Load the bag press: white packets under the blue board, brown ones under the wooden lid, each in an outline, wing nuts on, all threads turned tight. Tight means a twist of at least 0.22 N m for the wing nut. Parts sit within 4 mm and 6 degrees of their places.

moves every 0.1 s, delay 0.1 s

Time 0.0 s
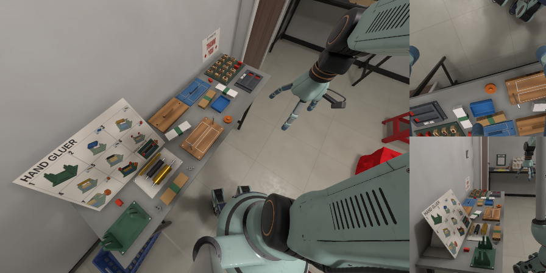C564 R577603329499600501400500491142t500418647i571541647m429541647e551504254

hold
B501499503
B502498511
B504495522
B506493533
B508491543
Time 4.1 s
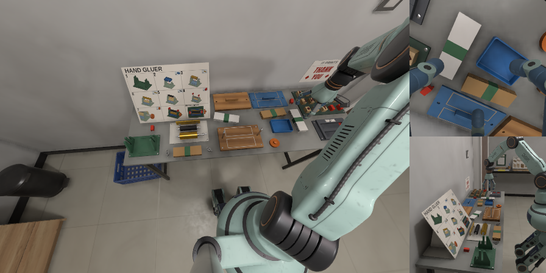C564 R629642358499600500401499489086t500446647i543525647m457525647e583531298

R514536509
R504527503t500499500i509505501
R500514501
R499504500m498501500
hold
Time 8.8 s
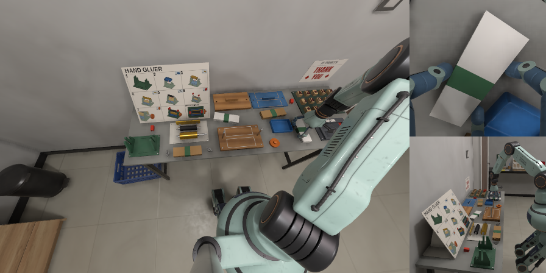C564 R636671345500600500400500491070t500459647i538522647m462522647e595544303

Rt500512498i494496499m505496499
Rt500512497i493495499m506494499
Rt500512497i495493499m505493499
Rt500512497i496491499m504491499
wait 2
R500489500
R500475500
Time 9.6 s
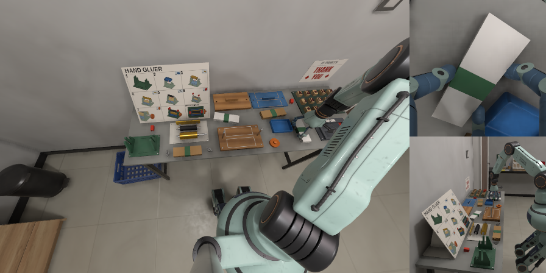C564 R636671345500600500400500491065t500463647i536522647m464522647e595544303

R500460500
R497449500
R484447500
R468453500499501500500
R452470500499506500500
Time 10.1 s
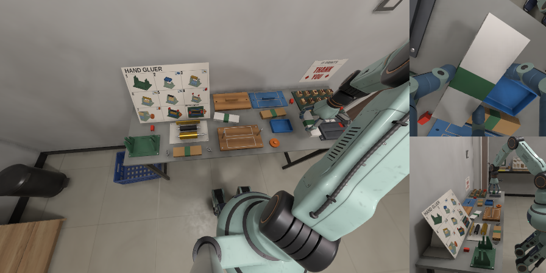C564 R633649345500600501400500491065t500463647i536522647m464522647e587531295

R441488500500512500500
R437497501500522501500
R436499501500532501500
R437500501500538500500
R436501501500541500500
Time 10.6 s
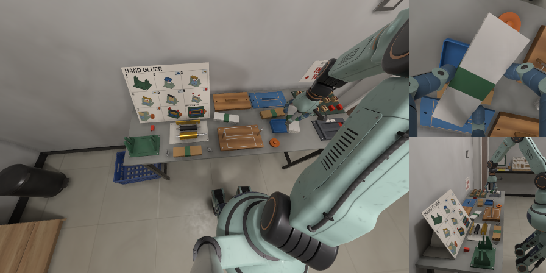C564 R602641345500600500403500523065t500463647i536522647m464522647e569520289

R438500500500542501500
R439500500500543501500
R438500501501542501500
R438503501501540501500
R443512501500535501500
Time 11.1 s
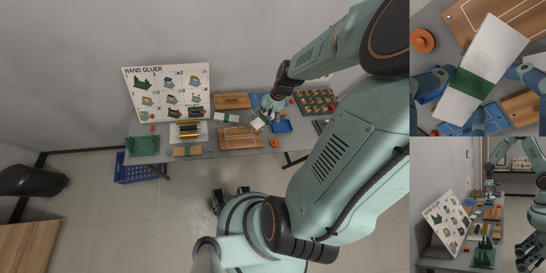C564 R567641346501600500449500586065t500463647i536522647m464522647e555516285

R453522501500528501500
R471528501500517501500
R490527501500507501500
R499517501
R500506500
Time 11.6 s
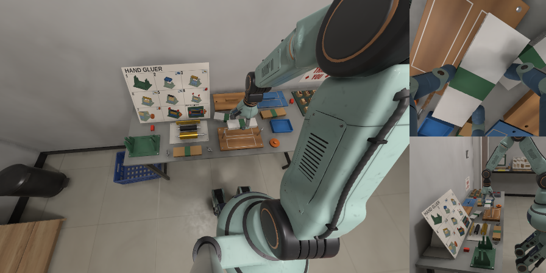C564 R547652346501600500490500599065t500463647i536522647m464522647e548520292

hold
hold
R501505499
R501512499
R500519498501500501500
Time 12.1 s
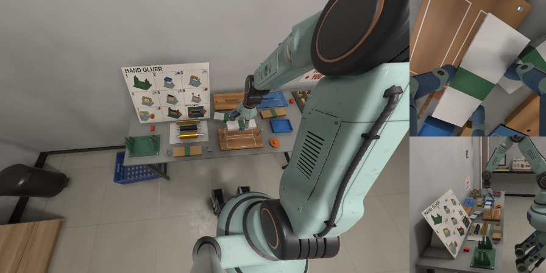C564 R547654346500600500490500600065t500463647i536522647m464522647e548521294

R500523498
R501521499501500500500
R500516499
R500510499
R500505500
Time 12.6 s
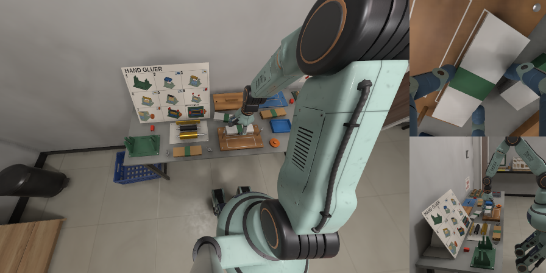C564 R547665345500600501490499600065t500463647i536522647m464522647e548527301

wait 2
Rt500509498i497494499m503494499
Rt500503500i499498500m501498500
Rt500499500i501501500m499501500
Rt500497500i503502500m497502500
Rt500495500i505502500m495502500
Rt500489499i509503500m491503500
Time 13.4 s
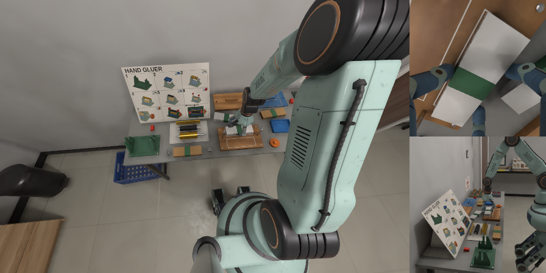C564 R547666345500600501490499600069t500460647i537524647m463524647e548528302

Rt500491499i507502500m493502500
Rt500495500i502500500m499500500
hold
Rt500501500
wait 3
R500491500t500499500i501500500m499500500
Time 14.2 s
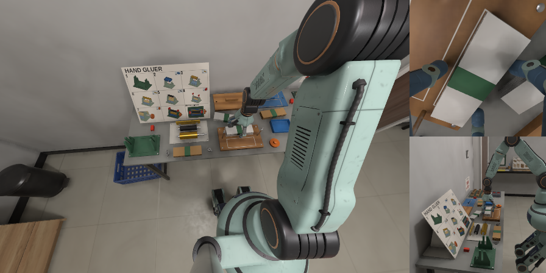C564 R547666345500600501490499600081t500452647i542525647m458525647e548528302

R500480500500501500500
R499469501500503500500
R497461505500505500500
R490459517499507500500
R483464529499509500500
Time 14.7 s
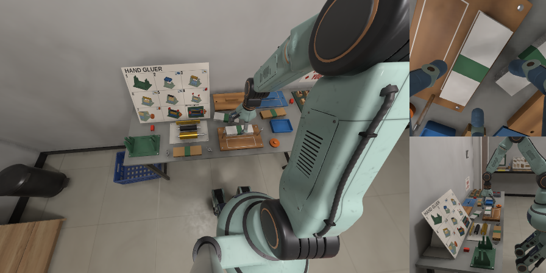C564 R546653346500600502495498600082t500451647i543525647m457524647e548521293

R476480539499511500500
R473498544500511500500
R477517538500509500500
R483528527500507500500
R492529514500505500500
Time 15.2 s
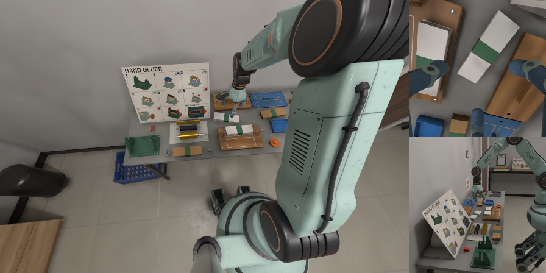C564 R534647365500600500513500599082t500451647i543525647m457524647e544527300

R498524504
R500514500
hold
hold
hold
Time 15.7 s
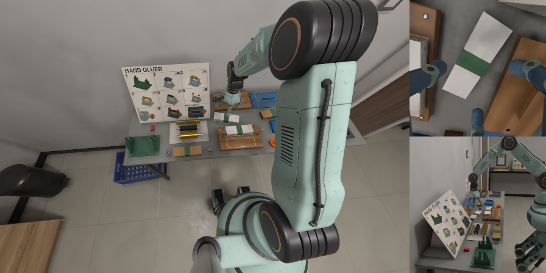C564 R532657369500600500517500598082t500451647i543525647m457524647e542534307

R499506500
R498514501500501500500
R498523502
R498528502
R499525500
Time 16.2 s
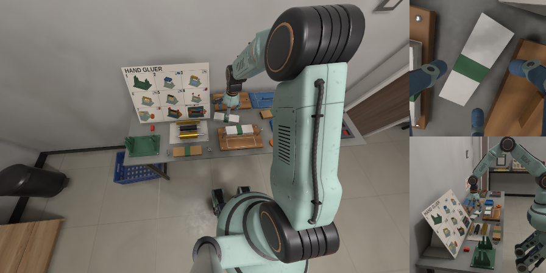C564 R531663369500600500518500598082t500451647i543525647m457524647e541537310

R500519500
R500510500
R500503500
hold
hold
Rt500509500i493496500m507496500
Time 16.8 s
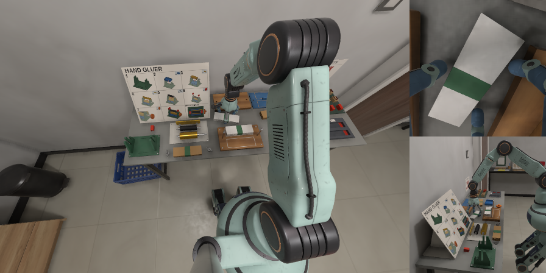C564 R531671370500600500518500598082t500451647i543525647m457524647e540542314

hold
Rt500509500
Rt500509500
Rt500509499i497498499m503498499
Rt500510499i496497499
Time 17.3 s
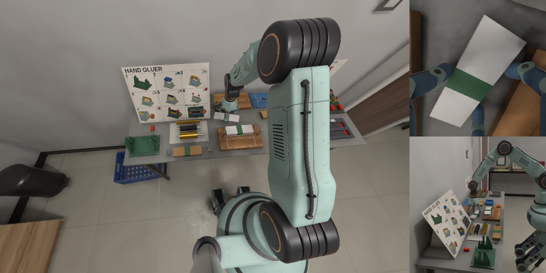C564 R531671370500600500518500598068t500460647i537522647m463522647e540542314

Rt500512497i496495499m503496499
Rt500512497i496493499m503494499
Rt500512497i496491499m503492499
Rt500512497m504491499
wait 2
R504490499
R508477498
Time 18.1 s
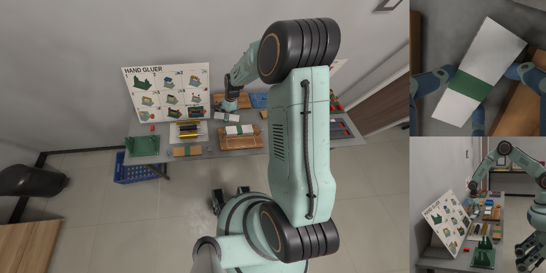C564 R531671370500600500518500598065t500463647i536522647m464522647e540542314

R511463497500498500500
R512452495500495500500
R511448486500494500500
R510453473500493500500
R513468457499492500500
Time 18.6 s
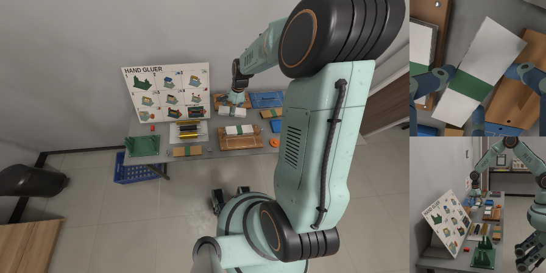C564 R536650366500600501512499599065t500463647i536522647m464522647e544528302

R516485444499491500500
R517499440499492500500
R516509440499492500500
R513524452499493499500
R510535466499494499500
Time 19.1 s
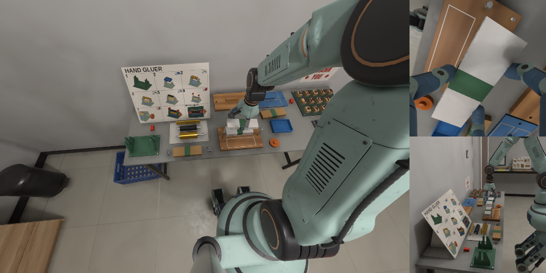C564 R545643337499600501497499600065t500463647i536522647m464522647e548513281

R505536482499496500500
R501529494
R500516499
R500505500
hold
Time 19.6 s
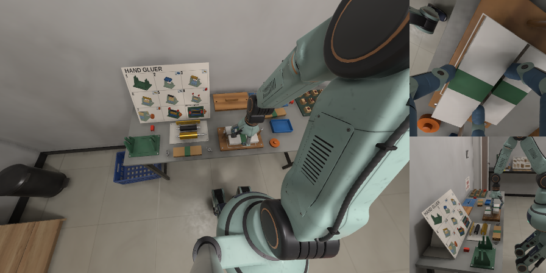C564 R548659328500600500491500600065t500463647i536522647m464522647e549518289

hold
R500505500
R499511499501499500500
R499514499
R500513500
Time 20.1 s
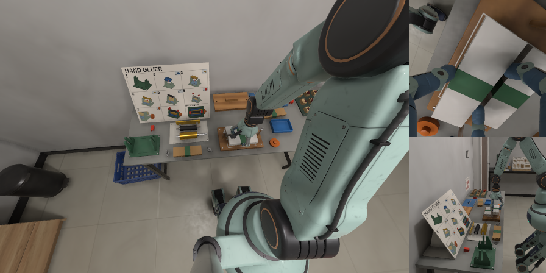C564 R547662328500600501490499600065t500463647i536522647m464522647e548519291

R500510500
R500505500
hold
hold
Rt500509498i497494499m503494499
Rt500503500i499498500m501498500
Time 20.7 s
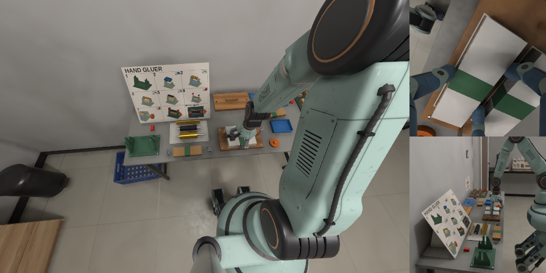C564 R547666328500600501490499599066t500462647i536523647m464522647e548522295

Rt500499500i501501500m499501500
Rt500497500i503502500m497502500
Rt500495500i505502500m495502500
Rt500490500i508503500m492503500
Rt500491500i506502500m494502500
Rt500495500i501500500m499500500
hold
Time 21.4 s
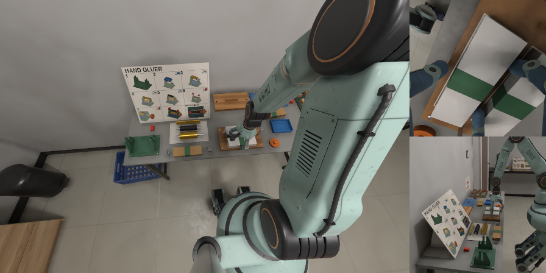C564 R547666328500600501490499599083t500452647i543526647m457526647e548522295

Ri498498500
Rm501499500
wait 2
R500490500
R500478501
R503465504
R508457510
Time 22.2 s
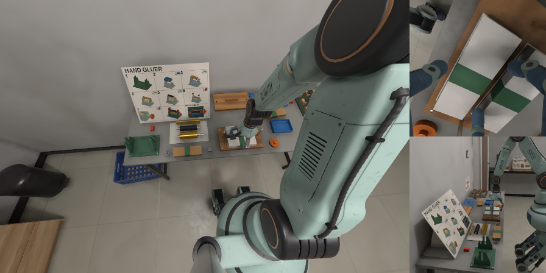C564 R547661328500600501490499599081t500451647i542524647m458525647e548519291

R518460524
R528470538
R533484547499501499500
R535494549
R536498550
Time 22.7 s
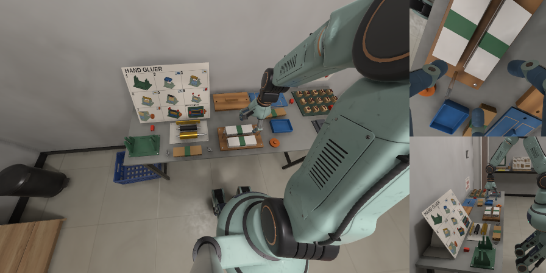C564 R559643343500600501490499600081t500451647i542524647m458524647e553516285

R536500550
R536501549
R536501550
R536500550
R536501550
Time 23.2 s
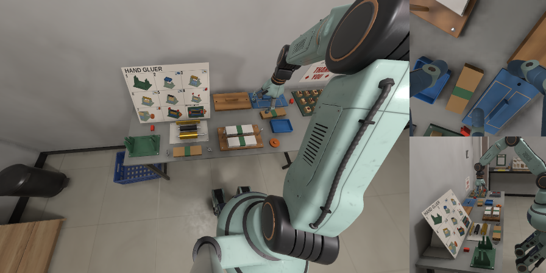C564 R579643371500600500490500600081t500451647i542524647m458524647e562529302

R536502551
R535505549500501500500
R532514544
R526522537
R515526522
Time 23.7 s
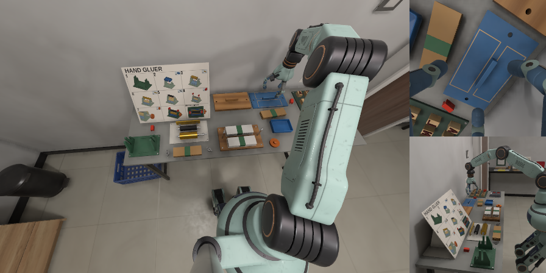C564 R598646397499600499491501600081t500451647i542524647m458524647e573555319

R505526509
R500515502
hold
hold
hold
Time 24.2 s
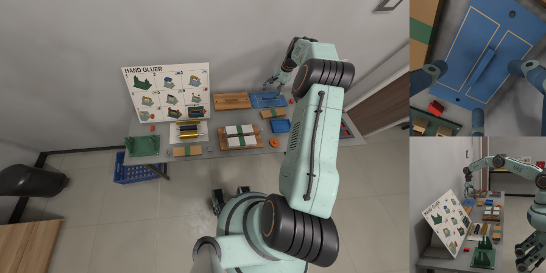C564 R602655403500600500491500600081t500451647i542524647m458524647e576567324

R500507501
R501515502
R501524502500499500500
R500530501
R500527501
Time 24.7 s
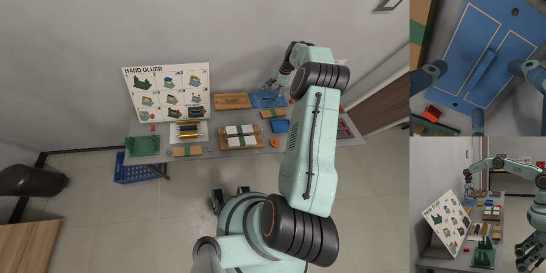C564 R602662403500600500490500600081t500452647i542524647m458524647e577571325

R500520500
R500510499
hold
R500500500
hold
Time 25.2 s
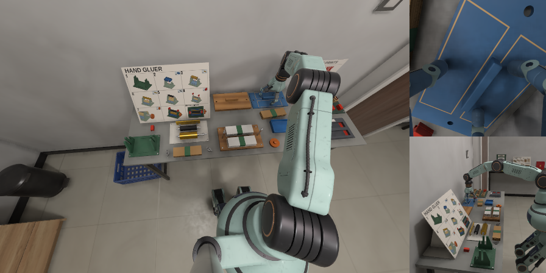C564 R602670403500600500490500600081t500451647i542524647m458524647e577576326

Rt500512500i491495500m509494500
Rt500517502i485492500m514491500
Rt500518502i486492500m514491500
Rt500519500i489494499m511494499
Rt500521497
Rt500522495
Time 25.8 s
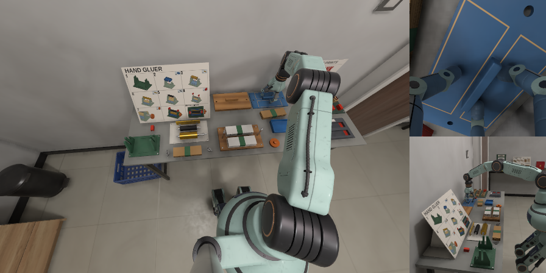C564 R602671403500600500490500600046t500471649i528516647m472516647e577576326

Rt500522494m502499500
Rt500516495i499499500
Rt500518492
Rt500522488i499495500m502495500
Rt500522487i498491500m502492499
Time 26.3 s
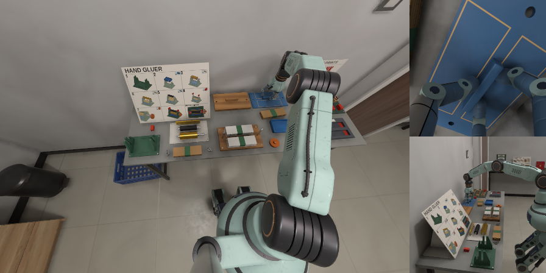C564 R602670403500600500490500600029t500494645i525518647m475518647e577576326

Ri498486499m502486499
Ri497480498m503481497
R500498499i495479496m505479496
R499489496
R498477492
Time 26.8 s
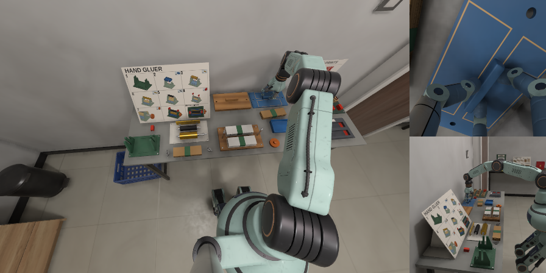C564 R602670403500600500490500600027t500496645i525518648m475518648e577576326

R497461489
R496449487
R490446482500500500500
R481452474
R470467462
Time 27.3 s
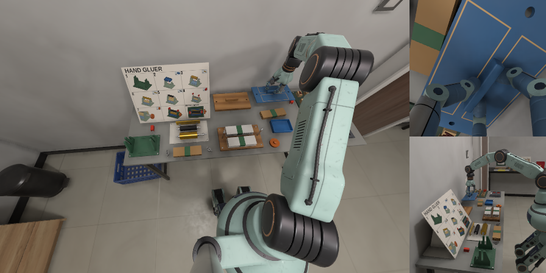C564 R600649397500600501490499600027t500496645i525517648m475518648e574555319

R462483453
R458493449
R458498448
R458500448
R458500447500500501500
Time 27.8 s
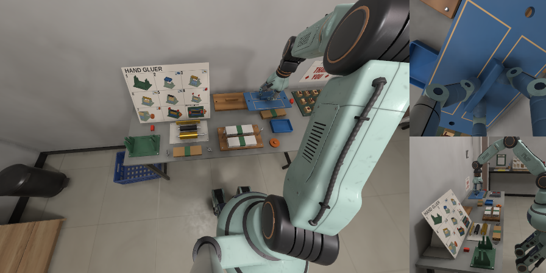C564 R580639372500600501490499600027t500496645i525517648m475518648e562528301

R458500448
R459500449
R460500450
R463501454
R471502464
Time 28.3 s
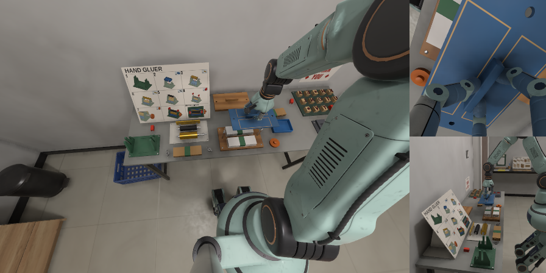C564 R557640344500600502491498600027t500496645i525517648m475518648e552514282

R479503475
R490502488
hold
hold
hold
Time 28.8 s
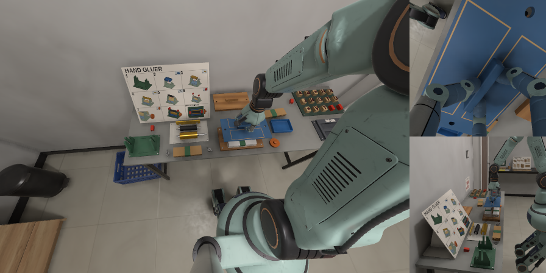C564 R548641332500600501491499600027t500496645i525517648m475517648e549511276

hold
R499501500502500500500
R498504501503500500500
R499505501503500501500
R500506500503500501500
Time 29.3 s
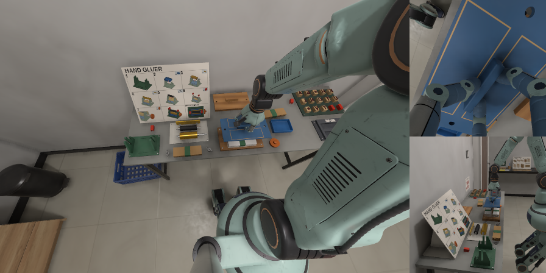C564 R547641332500600503491497600027t500496645i525517648m475517648e549511276

R500507500
R499507500
R500508500
R500509499
R500506500
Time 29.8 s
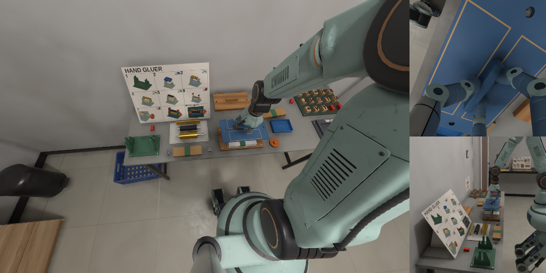C564 R547645333499600506491494599027t500496645i525517648m475517648e549512278

R500502500
hold
hold
R500506500
R500513500
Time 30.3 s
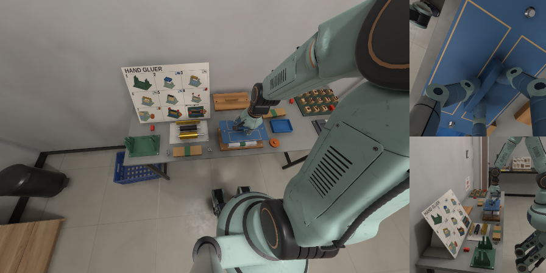C564 R547648333499600506491494599027t500496645i525517648m475518648e549513280

R500519500501500500500
R500522500
R500520500
R500515500
R500509499
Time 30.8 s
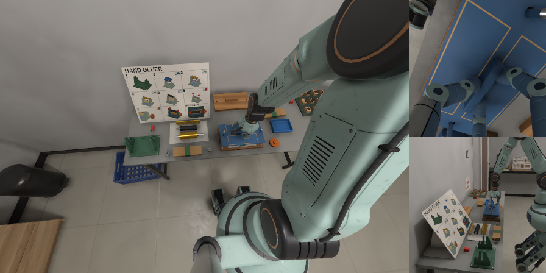C564 R547658332499600506491494599027t500496645i525517648m475518648e549517288

R500504500
R500502500
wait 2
Rt500490500i516509501m484509501
Rt500489498i520512502m480512502
Rt500489498i520512502m480512502
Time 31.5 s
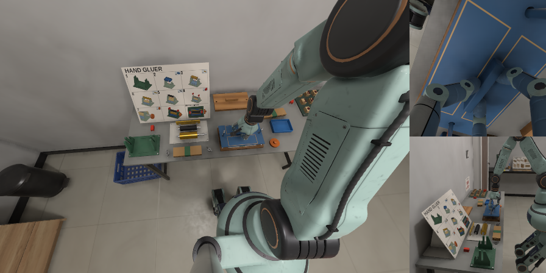C564 R547660332499600507491493599029t500495645i526518648m475518648e549519291

Rt500491500i518511499m481511499
Rt500497502i512505497m488505497
Rt500500503i506501497m494501497
Rt500502502i501498498m499498498
hold
